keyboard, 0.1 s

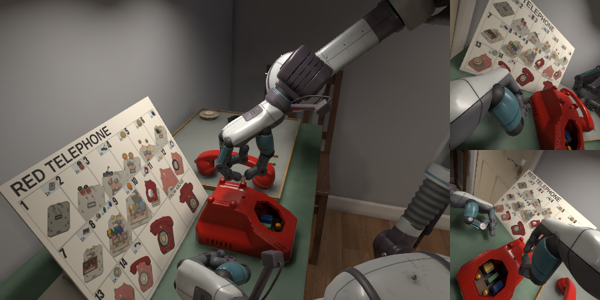R 39 367 601, -5 100 -1, -98 -5 -21, 0, tips 25 43 133, 28 70 135, 9 55 80. L -5 457 461, 24 41 88, 97 -8 -23, 0, tips 29 -53 100, 26 -59 153, 8 -54 93. Base. Camera 503, 0 44 90, 100 -1 0

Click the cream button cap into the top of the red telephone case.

R> d1 f6 s2
